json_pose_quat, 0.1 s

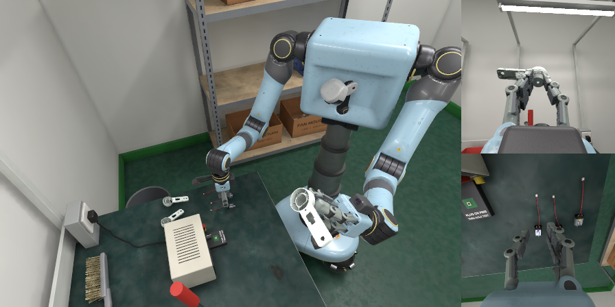R 449 -315 56, 0 1 -100, -81 -59 0, 34. L 676 30 542, 49 -57 66, -73 -68 -5, 19. Camera 967 66 942, -60 -38 -70, -47 88 -8
{"right": {"position": [0.449, -0.315, 0.056], "rotation": [0.002, -0.892, 0.453, 0.002], "gripper": 0.034}, "left": {"position": [0.676, 0.030, 0.542], "rotation": [0.355, 0.371, -0.184, 0.838], "gripper": 0.019}}

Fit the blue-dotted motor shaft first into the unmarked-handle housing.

{"left": {"position": [0.680, 0.032, 0.547], "rotation": [0.336, 0.369, -0.177, 0.848], "gripper": 0.010}}
